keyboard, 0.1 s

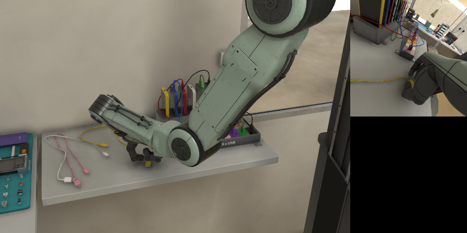R -96 754 1108, -2 99 12, 98 0 17, 10, tips 22 36 129, 24 77 130, 8 52 89, -14 48 79. Camera 1612, 0 47 88, 100 1 0

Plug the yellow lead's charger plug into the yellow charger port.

> r4 q6 x1
